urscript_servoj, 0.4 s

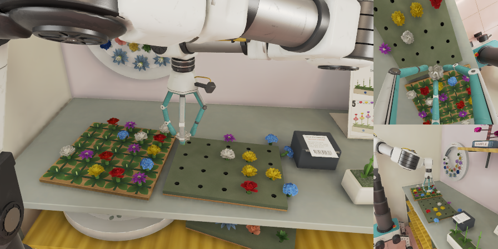R joints 64 60 -87 122 69 -81 -60, 465 -260 133, 0 0 -100, -55 84 0, 46, tips 0 -30 200, 25 14 199, -25 15 199. Torso joints 459. Base. Camera -250 -329 604, 85 7 -52, 9 -100 1
servoj([1.1221, 1.0529, -1.5100, 2.1236, 1.2020, -1.4099, -1.0549])
rq_move(188)
set_thumb([0.000, -0.030, 0.200])
set_index([0.025, 0.014, 0.199])
set_middle([-0.025, 0.015, 0.199])
set_torso([0.459])
set_base([0.000, 0.000, 0.0000])

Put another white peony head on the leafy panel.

servoj([1.1557, 0.8032, -1.5300, 2.0482, 1.1879, -1.4736, -0.9926])
rq_move(193)
set_thumb([0.000, -0.030, 0.199])
set_index([0.023, 0.013, 0.199])
set_torso([0.461])
set_base([0.000, 0.000, -0.0002])
